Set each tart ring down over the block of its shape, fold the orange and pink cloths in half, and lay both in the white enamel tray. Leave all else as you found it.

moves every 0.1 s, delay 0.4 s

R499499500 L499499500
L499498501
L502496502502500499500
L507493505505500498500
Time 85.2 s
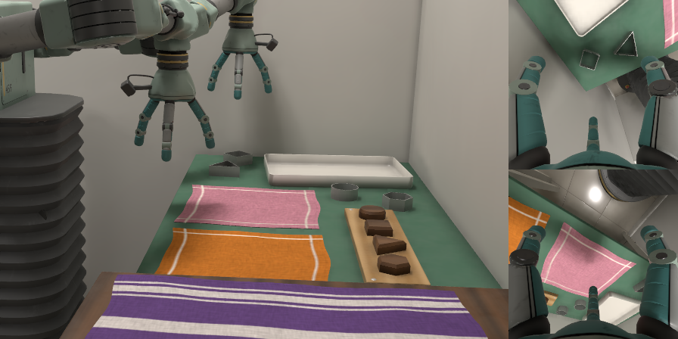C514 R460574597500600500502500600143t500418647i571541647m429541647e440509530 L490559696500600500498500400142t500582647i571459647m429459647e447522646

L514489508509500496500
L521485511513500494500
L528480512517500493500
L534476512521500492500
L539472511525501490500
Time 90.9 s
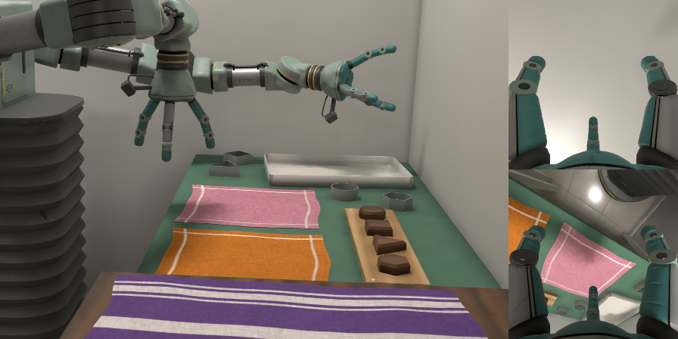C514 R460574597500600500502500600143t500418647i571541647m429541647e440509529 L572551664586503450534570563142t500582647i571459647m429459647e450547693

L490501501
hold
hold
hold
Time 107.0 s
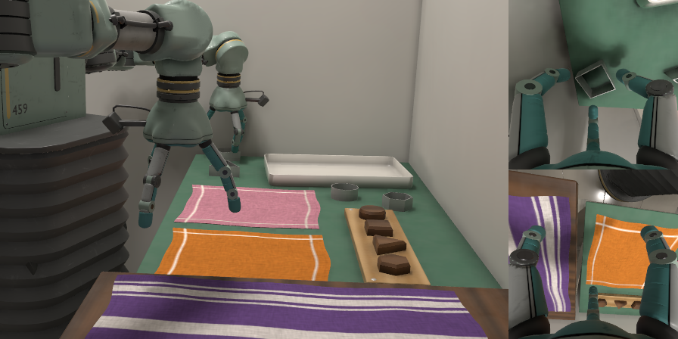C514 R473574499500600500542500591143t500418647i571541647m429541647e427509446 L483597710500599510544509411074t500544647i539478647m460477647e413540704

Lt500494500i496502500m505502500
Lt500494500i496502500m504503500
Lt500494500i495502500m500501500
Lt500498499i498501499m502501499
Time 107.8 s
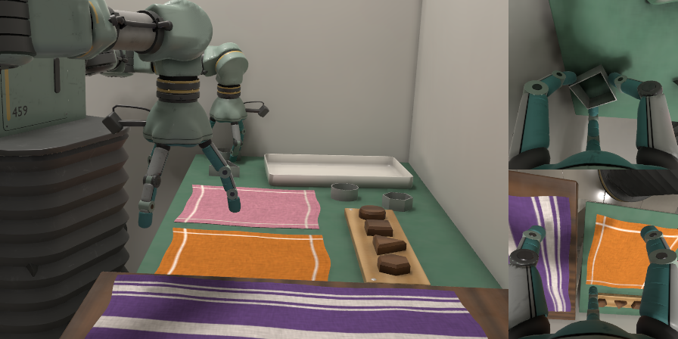C514 R473574499500600500542500591143t500418647i571541647m429541647e427510446 L483602710500599510544509411057t500533647i532482647m466481647e413543703

L499478499m516509495
L504463490500498499500i484507495m516508495
L512452475500495499500e516481503
L522456457500491500500e530486502
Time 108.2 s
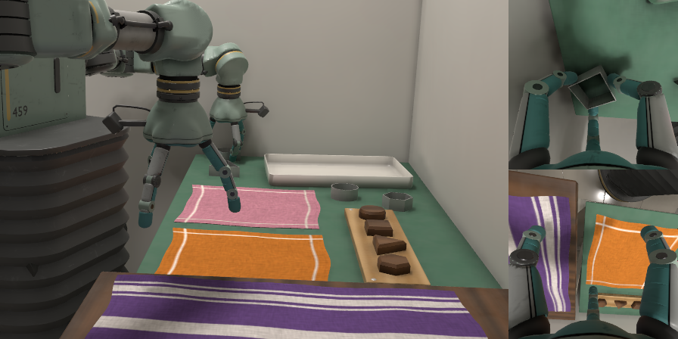C514 R473574499500600500542500591143t500418647i571541647m429541647e427510446 L483602710500599510544509411053t500532646i531483646m468482646e413542703

L531470441499488500500e544493500
L536484432499486500500e554497497
L538494428499485500500e559497494
L538497427500484500500e563497490
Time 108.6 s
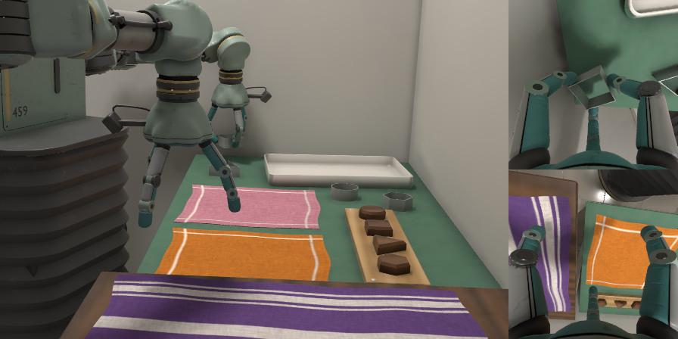C514 R473574499500600500542500591143t500418647i571541647m429541647e427510446 L487589704500599510548509413053t500531646i531483646m468482646e417537704

L538498427499484500500
L538497427500484500500
L538498427499484500500
L538498426500484499500i483507495m517507495
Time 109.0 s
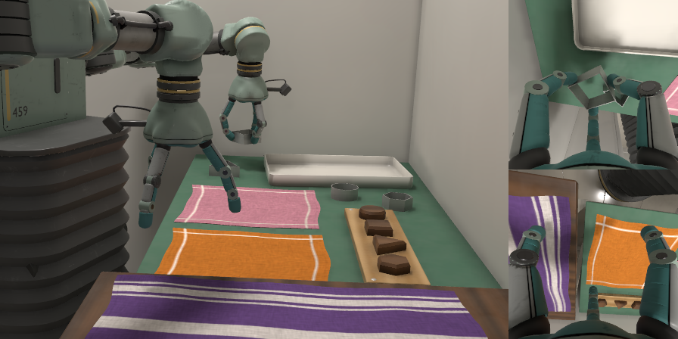C514 R473574499500600500542500591143t500418647i571541647m429541647e427510446 L499585680498600509562508422053t500531646i531483646m468482646e435536702

L538498426499484499500
L537498426499485499500
L537498427499484500500
L537498427499484500500
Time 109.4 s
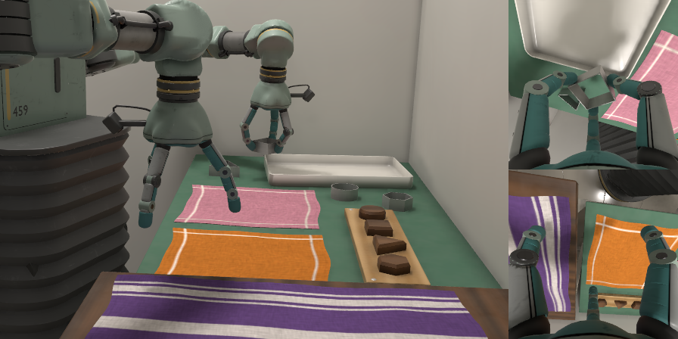C514 R473574499500600500542500591143t500418647i571541647m429541647e427509446 L511585655496600509575509435053t500531646i531483646m468482646e458529693

L538498426500484499500
L538498426500485499500
L538498426500485499500
L538498426499485500500
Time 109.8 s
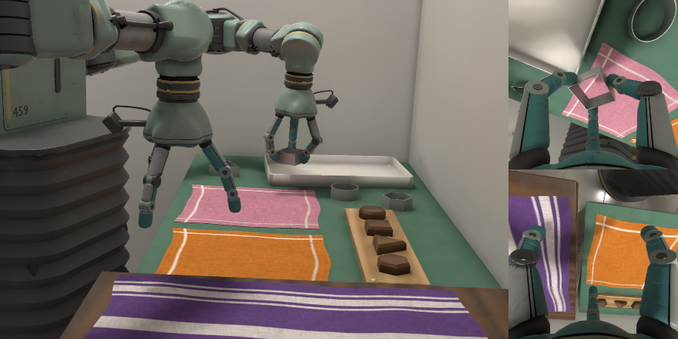C514 R473574499500600500542500591143t500418647i571541647m429541647e427509446 L523585630495600508586509450053t500531646i531483646m469482646e480523677

L537498427500484500500i482506494
L537498427500484500500
L537498427500484499500
L536500429500485499500
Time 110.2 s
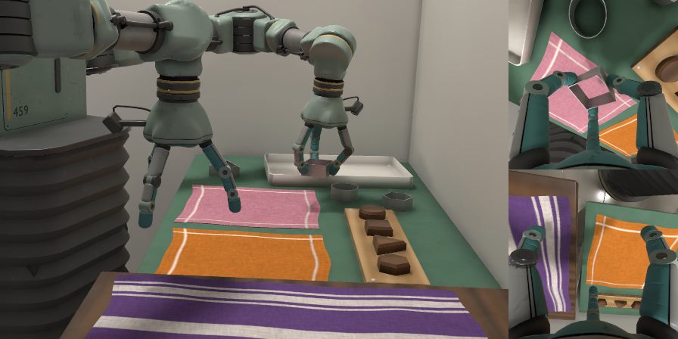C514 R473574499500600500542500591143t500418647i571541647m429541647e427509446 L536585604493600507593509466053t500531646i531483646m469482646e496521655

L533501434500487499500t500491497m518506494
L529504442500488499500
L522511457500491499500
L514515472500494499500
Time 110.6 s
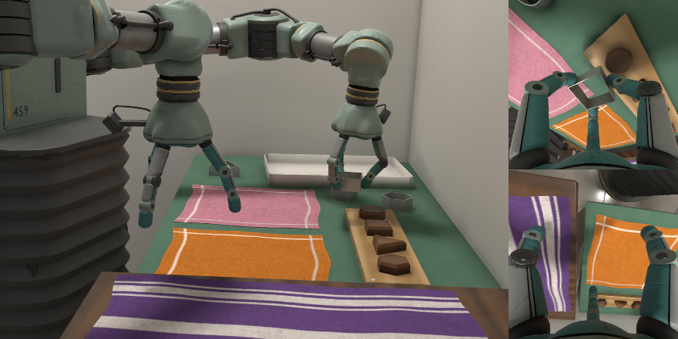C514 R473574499500600500542500591143t500418647i571541647m429541647e427509446 L548585579491599506598510484053t500531646i531482646m468482647e505522628

L506513486
L502506495
hold
Li483506495
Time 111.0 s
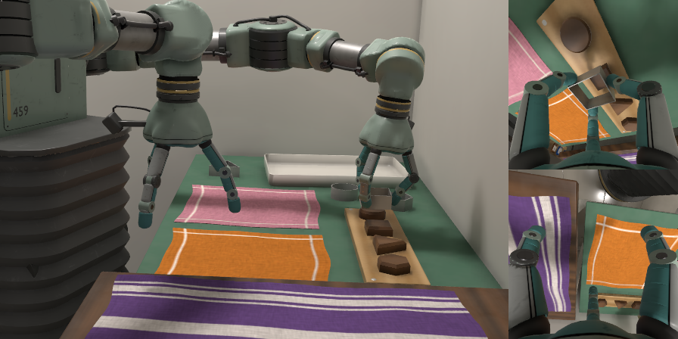C514 R473574498500600500542500591143t500418647i571541647m429541647e427509446 L556589562490599505599510495053t500531646i531482646m468481646e506525603

hold
hold
hold
hold
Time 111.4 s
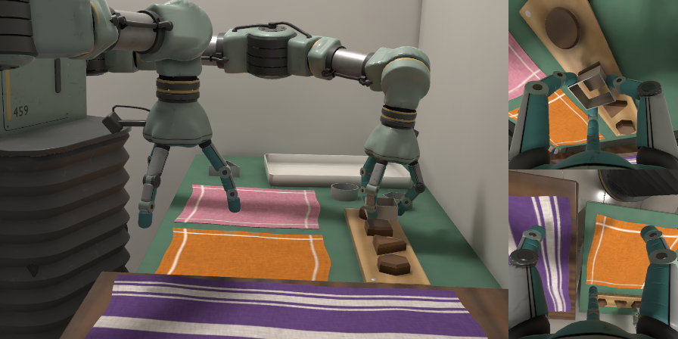C514 R473574499500600500542500591143t500418647i571541647m429541647e427509446 L558591561491599505600509496053t500531646i531482646m468481646e506527600

L497498502
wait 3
L497504501500499500500
L496509501500498500500t500492498
L496514502
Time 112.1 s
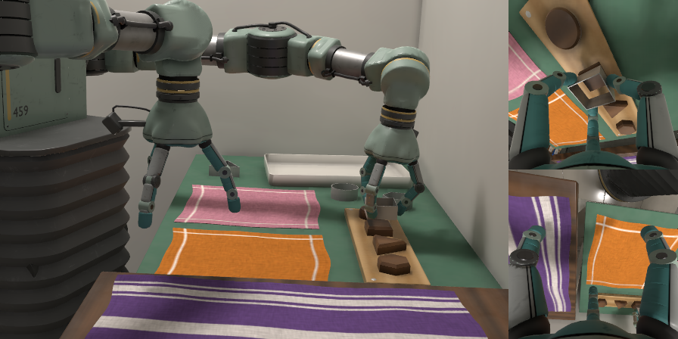C514 R473574499500600500542500591143t500418647i571541647m429541647e427509446 L557591561491599505600509496053t500531646i531482646m468481646e506527601

L497514501
L498514501
L497513501
L497509501
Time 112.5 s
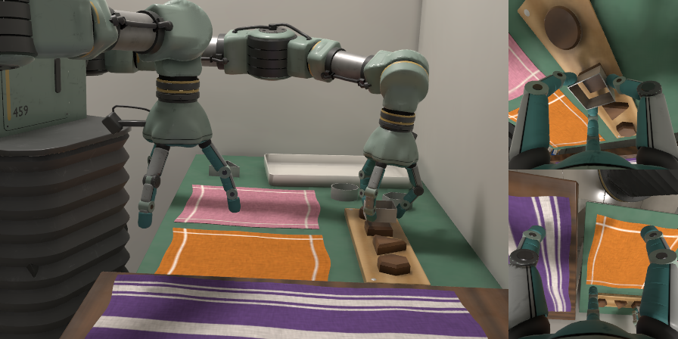C514 R473574499500600500542500591143t500418647i571541647m429541647e427509446 L557593561491599505600509498053t500531646i531482646m468481646e506528601

hold
hold
hold
Lt500494498i486504496m514504496
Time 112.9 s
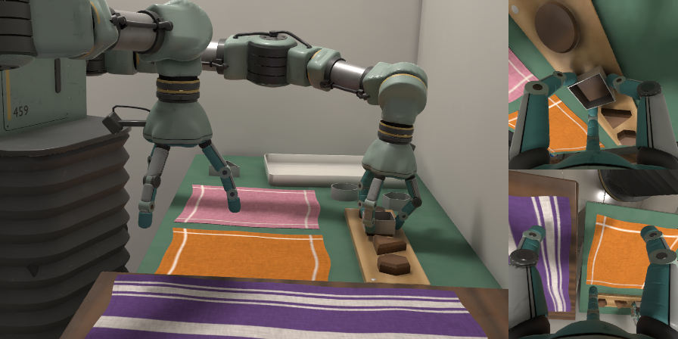C514 R473574499500600500542500591143t500418647i571541647m429541647e427509446 L557598561491599505600509498053t500531646i531482646m468481646e506531601

L498498500t500498499i495501499m505501499
L498497501t500501500i501500500m499500500
Lt500502500i502499500m498499500
L498496501t500503500i502499500m498499500
L497494501t500504500i503498500m497498500
L497485502t500510500i506496500m494496500
L494475505500499500500i504497500m495497500
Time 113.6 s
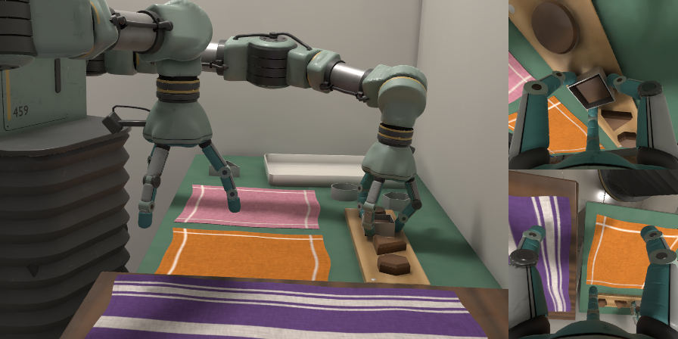C514 R473574499500600500542500591143t500418647i571541647m429541647e427509446 L557598561491599505600509498057t500532646i533481646m466480647e506531601

L487468517500498499500t500507500m498499500
L477467530500496499500i501500500
L467472545500495499500
L459482556500493499500
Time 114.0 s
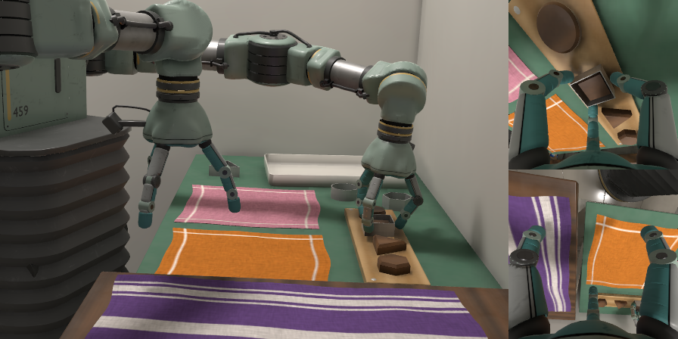C514 R473574499500600500542500591143t500418647i571541647m429541647e427509446 L557595562491599505600509498070t500541646i537478646m462477647e506529603

L453492563500492499500
L450497566500492498500
L450499567500492498500
L450499568500492499500
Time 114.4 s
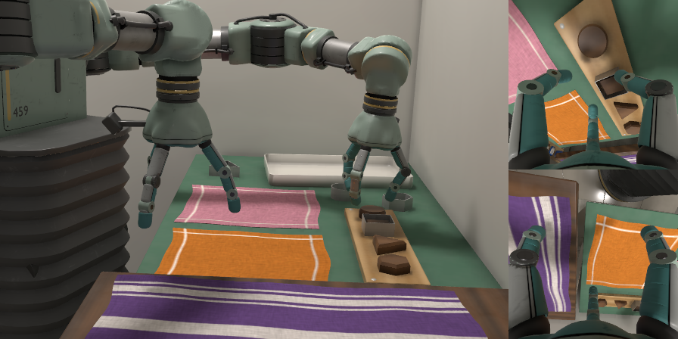C514 R473574499500600500542500591143t500418647i571541647m429541647e427509446 L548585575493600505600507503072t500544646i538478646m462477647e506523625

L450499568499492499500
L450499568499492499500
L450499567500492499500
L450499566500492499500
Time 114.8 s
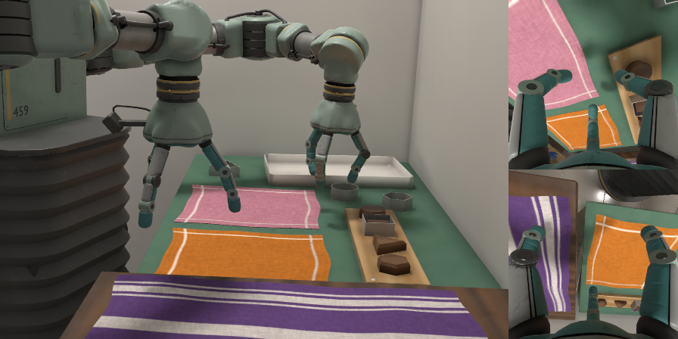C514 R473574499500600500542500591143t500418647i571541647m429541647e427509446 L533585598495600504599505513072t500544646i538478646m462477647e497523654

L450499566500492499500
L450499567500492499500
L450500567500492499500
L450501567500491499500e422515537
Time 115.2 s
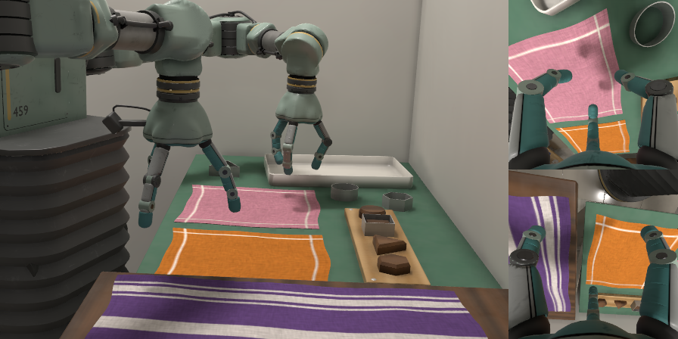C514 R473574499500600500542500591143t500418647i571541647m429541647e427509446 L517585621496600502597503522072t500544646i538478646m462477647e479526678

L451503566499492499500e419517532
L452503565499492498500
L457502558499493499500
L465501547500494499500
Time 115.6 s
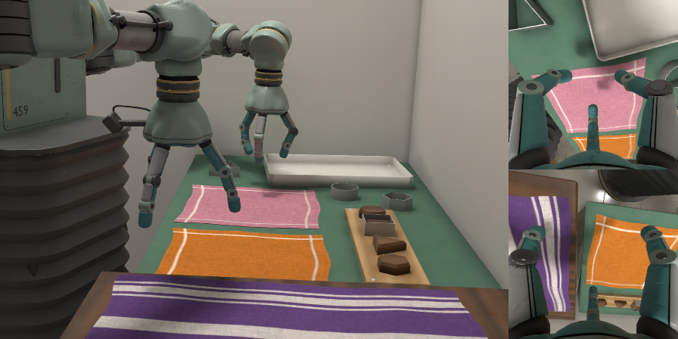C514 R473574499500600500542500591143t500418647i571541647m429541647e427509446 L502586645498600501595501531072t500544646i538478646m462477647e455530695

L476500531
L487500516501498500500
hold
hold
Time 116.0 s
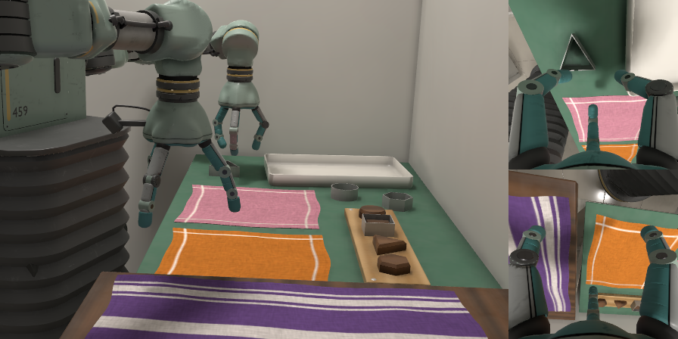C514 R473573499500600500542500591143t500418647i571541647m429541647e427510446 L488587666500600499592500539072t500544646i538478646m462477647e429534703

hold
hold
hold
hold
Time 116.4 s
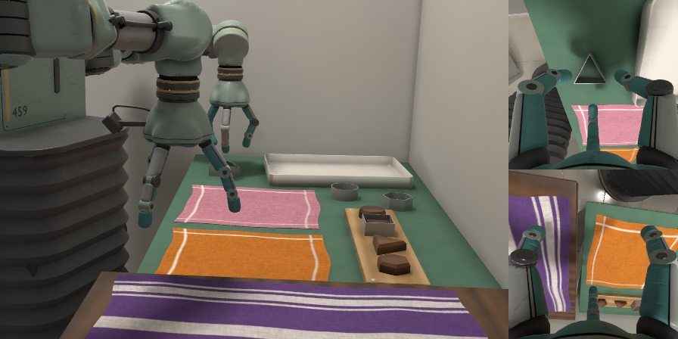C514 R473574499500600500542500591143t500418647i571541647m429541647e427510446 L485587670500600500591500541072t500544646i538478646m462477647e424534704

L500498499
L500498498
hold
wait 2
L496509500t500496500i496502500m503502500e498505500
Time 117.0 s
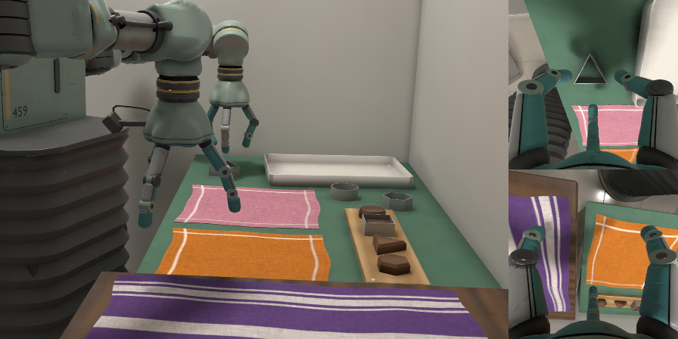C514 R473574499500600500542500591143t500418647i571541647m429541647e427510446 L485587670500600500591500541072t500544646i538478646m462477647e424534704

L494519500t500495500m504503500e495509500
L493528500i496502500m504503500e494510500
L495530500t500496500i496502500m504503500e495510500
L496529500t500496500i496502500m504502500
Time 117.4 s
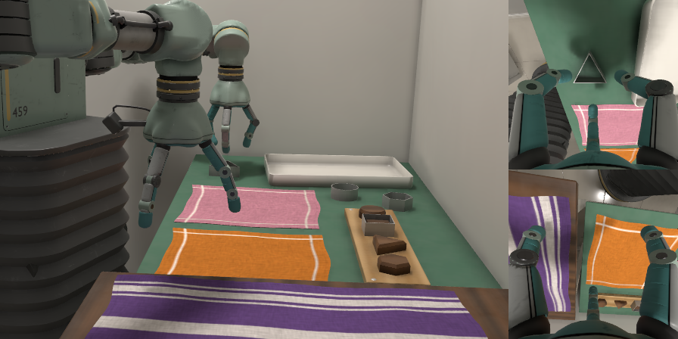C514 R473574499500600500542500591143t500418647i571541647m429541647e427510446 L485588670500600500591500541071t500543646i538479646m462478647e424534704

L498524500t500496500i496502500m504502500
L498516500t500496500i496502500m504502500
Lt500496500i496502500m504503500
Lt500496500i496502500m504503500
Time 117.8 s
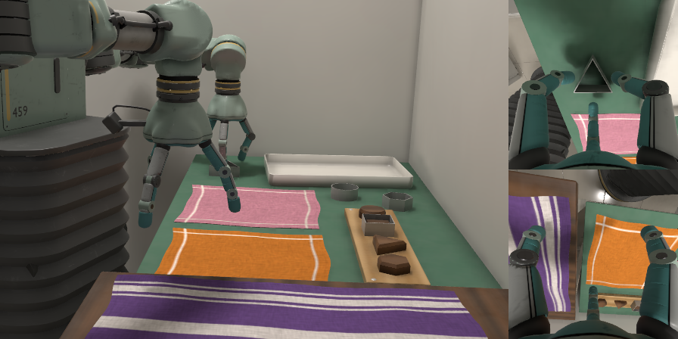C514 R473574499500600500542500591143t500418647i571541647m429541647e427510446 L484598670500600500591500541059t500537646i533481646m467481647e422537704

Lt500496500i496502500m504502500
Lt500496500i496502500m505502500
Lt500496500i496502500m505502500
Lt500496500i496503500m504503500
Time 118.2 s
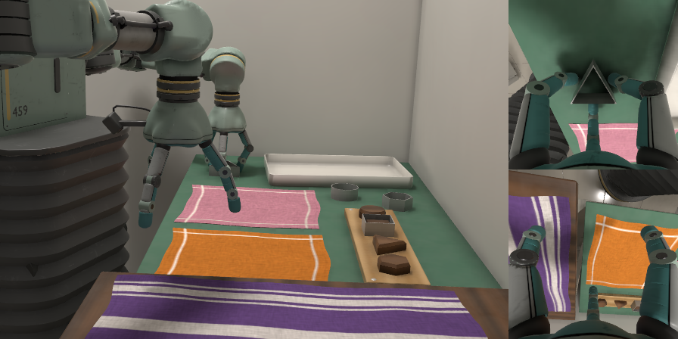C514 R473574499500600500542500591143t500418647i571541647m429541647e427510446 L483602670500600500591500541049t500532646i528483646m471484647e422538704

Lt500496500i496503500m504503500
Lt500499500i499501500m501501500
Lt500496498i494504497m507504497
L499492499t500491496i488507494m512507494
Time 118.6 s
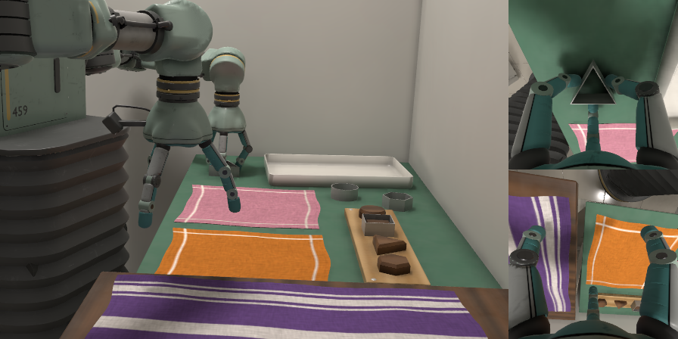C514 R473574499500600500542500591143t500418647i571541647m429541647e427510446 L483602670500600500591500541040t500528646i524486647m476486647e422538704

L500481499t500488495i485509493m516509493
L505466493500498500500
L514454484500495500500m514508494e526490499
L527455472500491500500e545491496
L540467460500487500500e563491491
L549481451500484500500
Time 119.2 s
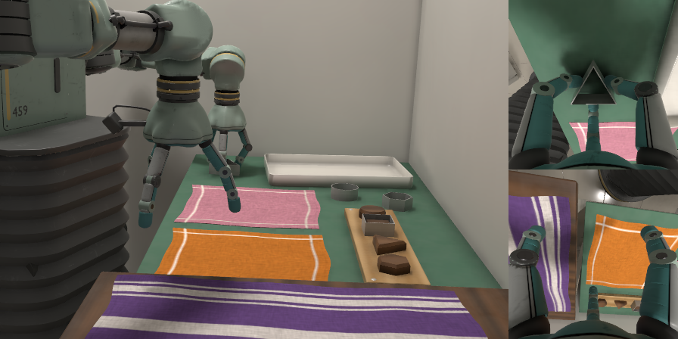C514 R473574499500600500542500591143t500418647i571541647m429541647e427510446 L484599670500600500591500541037t500527646i523487646m478487646e423537704

L553492447500482500500
L553496445500482500500
L553498445500482499500
L553498445500482499500
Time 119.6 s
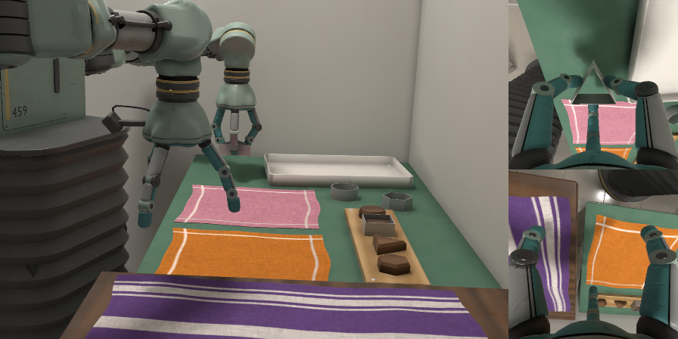C514 R473574499500600500542500591143t500418647i571541647m429541647e427510446 L493586660500600500586500551036t500527646i523487646m478487646e440533701

L553498446500482499500e566483456
L553498445500482499500
L553498446500481499500
L553498445500481499500
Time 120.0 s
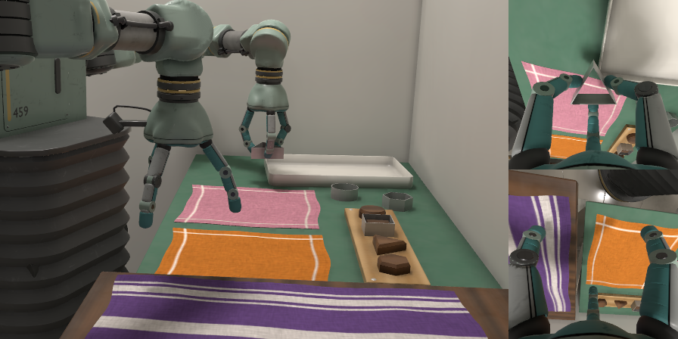C514 R473574499500600500542500591143t500418647i571541647m429541647e427510446 L511585641499600500574500568036t500527646i523487646m478487646e465528690

L553498445499482499500
L552498446499482499500
L551498448500483499500
L545498454500485499500
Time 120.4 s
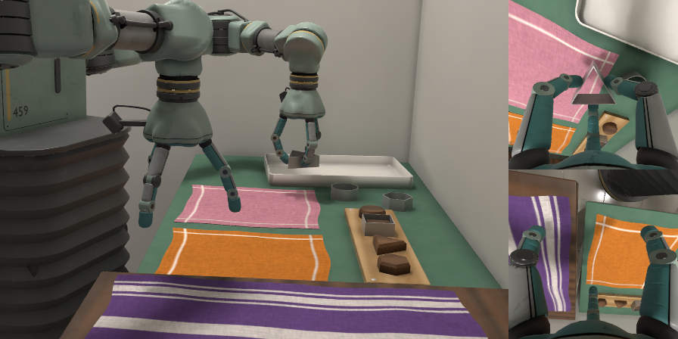C514 R473574499500600500542500591143t500418647i571541647m429541647e427509446 L529585622500600501557500582036t500527646i523487646m478487646e484524672

L535498463500488499500
L523498475500492499500
hold
hold
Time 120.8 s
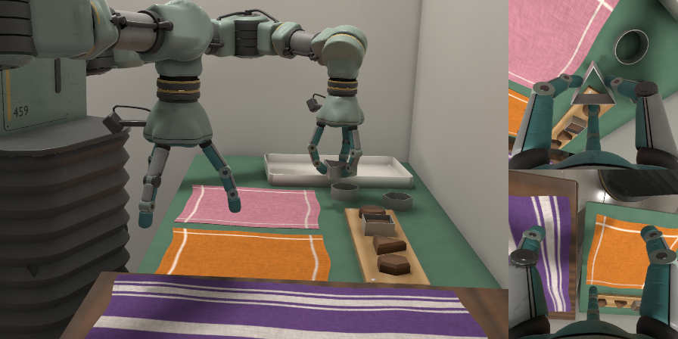C514 R473574499500600500542500591143t500418647i571541647m429541647e427509446 L546585604499600500539500592036t500527646i523487646m478487646e498523651

hold
hold
hold
B500500499
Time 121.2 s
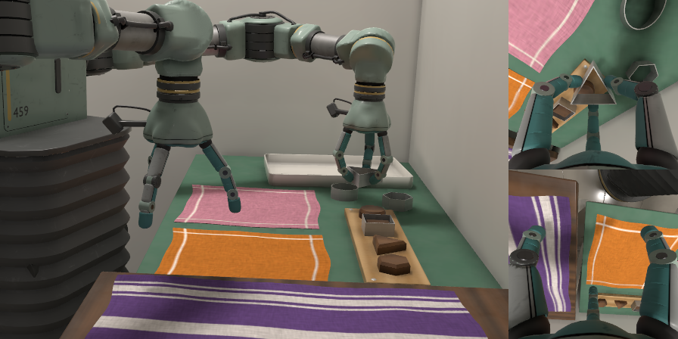C514 R473574499500600500542500591143t500418647i571541647m429541647e427509446 L554585595499600500530500595036t500527646i523487646m478487646e502524642

B502497490
B505492473
B508486455
B510482443
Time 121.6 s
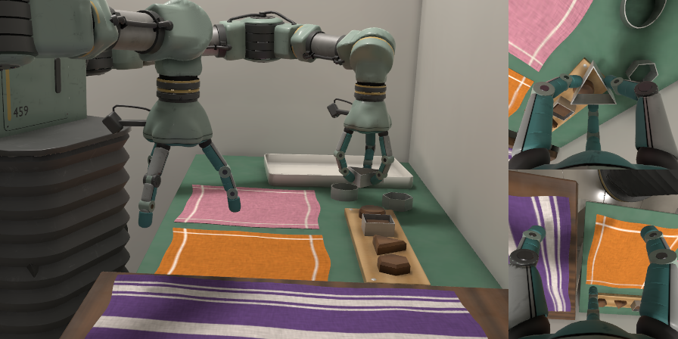C514 R473574499500600500542500591143t500418647i571541647m429541647e427509446 L554585595500600500531500595036t500527646i523487646m478487646e502524642

L498497496 B511481438
B511482441
B509486452
B505491470
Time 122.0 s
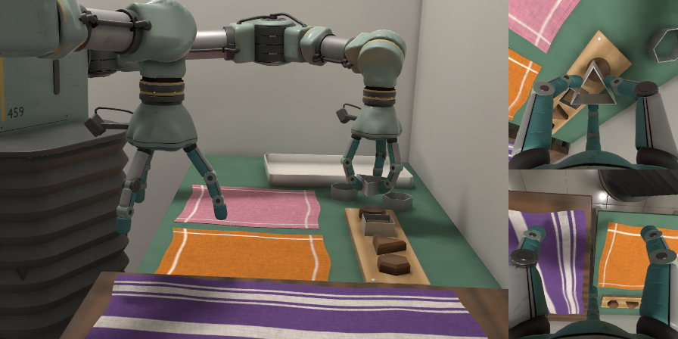C514 R465574483500600500552500585143t500418647i571541647m429541647e412510436 L557585570500600500541500591036t500527646i523487646m478487646e510524622

hold
hold
hold
hold
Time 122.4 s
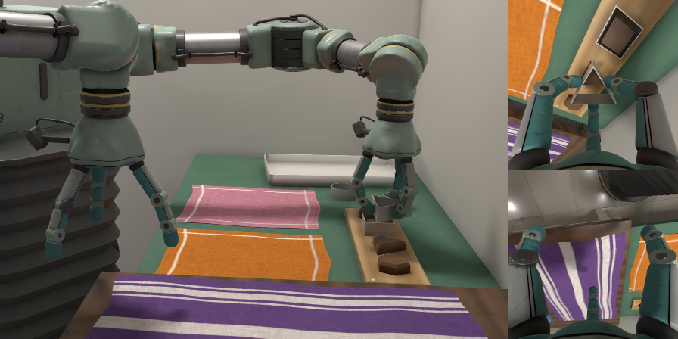C514 R452574464500600501564500577143t500418647i571541647m429541647e394509426 L556585537500600501554499584036t500527646i523487646m478487646e517523598

hold
hold
hold
hold
